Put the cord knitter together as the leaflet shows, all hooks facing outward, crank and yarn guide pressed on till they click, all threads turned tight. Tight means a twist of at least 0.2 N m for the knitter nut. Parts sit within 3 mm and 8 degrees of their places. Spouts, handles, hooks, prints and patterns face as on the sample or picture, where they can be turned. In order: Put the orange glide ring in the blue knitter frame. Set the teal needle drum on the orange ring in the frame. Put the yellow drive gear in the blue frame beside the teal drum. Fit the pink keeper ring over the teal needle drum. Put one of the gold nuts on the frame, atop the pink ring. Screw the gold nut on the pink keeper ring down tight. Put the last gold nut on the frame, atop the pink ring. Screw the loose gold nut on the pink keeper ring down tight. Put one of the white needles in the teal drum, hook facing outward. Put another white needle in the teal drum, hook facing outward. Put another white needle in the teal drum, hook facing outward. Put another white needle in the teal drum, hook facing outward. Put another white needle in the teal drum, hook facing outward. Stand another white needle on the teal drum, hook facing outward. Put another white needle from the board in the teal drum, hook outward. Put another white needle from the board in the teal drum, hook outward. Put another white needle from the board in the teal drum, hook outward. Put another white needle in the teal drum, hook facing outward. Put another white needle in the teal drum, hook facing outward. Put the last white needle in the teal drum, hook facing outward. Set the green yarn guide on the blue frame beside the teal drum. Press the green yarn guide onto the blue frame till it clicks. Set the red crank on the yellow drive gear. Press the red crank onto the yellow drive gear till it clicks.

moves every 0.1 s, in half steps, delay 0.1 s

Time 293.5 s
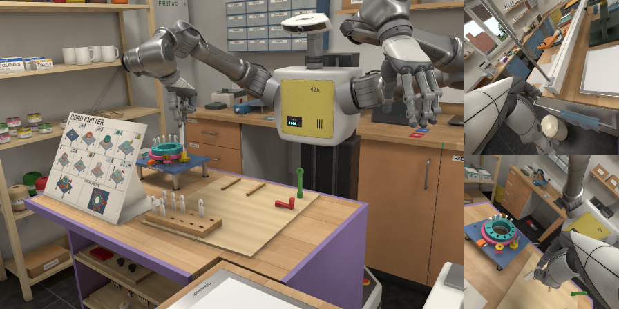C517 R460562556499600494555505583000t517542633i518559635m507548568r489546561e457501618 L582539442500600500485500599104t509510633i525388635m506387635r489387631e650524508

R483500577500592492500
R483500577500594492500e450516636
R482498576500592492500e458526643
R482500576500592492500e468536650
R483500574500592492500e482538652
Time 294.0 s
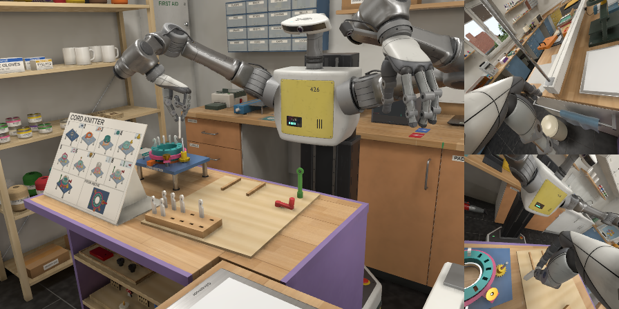C517 R455562575500600494599501513000t517542633i518559635m507548568r489546561e443502654 L582538442500600500485500599104t509510633i525388635m506387635r489387631e650525508

R483500574500592492500
R483500574498592493500
R485510573498590493500
R486522571500588492500
R487540561501576493500
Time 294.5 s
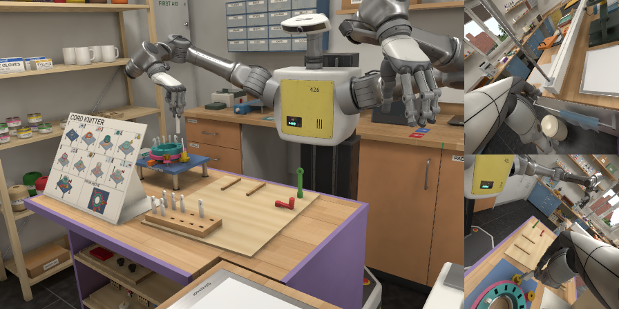C517 R450563595500600493575495433000t517542633i518559635m507548568r489546561e444513696 L582538442500600500485500599104t509510633i525388635m506387635r489387631e650525508

R491550548500562494500
R494542533500542497500
R498526520500524497500
R500512511501512499500
R500506506
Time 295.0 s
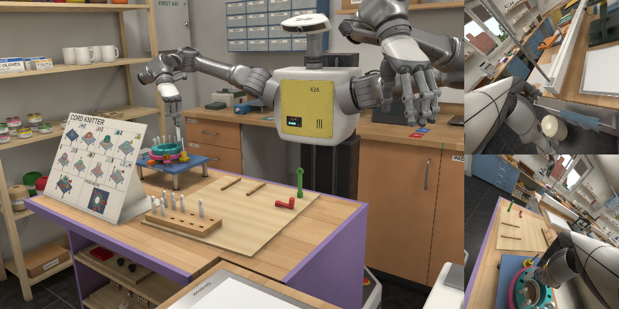C517 R447574606502600493533492406000t517542633i518559635m507548568r489546561e450525716 L582538442501600500485500599104t509510633i525388635m506387635r489387631e649525508

hold
R501498501500500500500
hold
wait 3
R503498500
R504500498
